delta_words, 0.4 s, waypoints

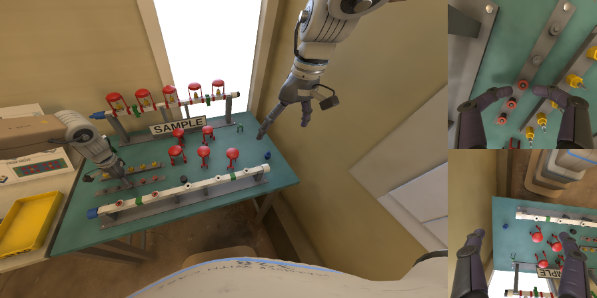R 166 276 316, 0 100 0, -93 0 -36, 126, tips 0 -74 146, 0 74 147. L -394 560 302, 0 100 0, -73 0 69, 29, tips 0 23 130, 0 -23 130. Base. Camera 588, 0 75 66, 100 0 0

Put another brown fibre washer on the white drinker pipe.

R right 0i500500500 L down 13 tipaway 0 close 1i500500500 B500500500
